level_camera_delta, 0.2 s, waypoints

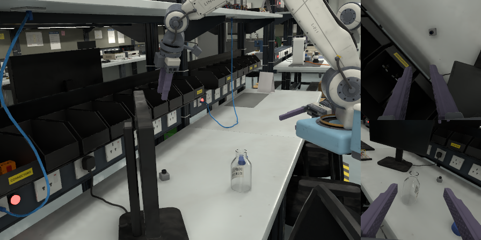R 368 326 1107, -94 20 -29, -32 -13 94, 80. L -64 192 1042, -23 91 36, 34 42 -84, 30. Camera 532, -1 26 96, 100 4 0

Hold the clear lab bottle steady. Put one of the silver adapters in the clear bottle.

R466564477496503494500 L454520557511467499500
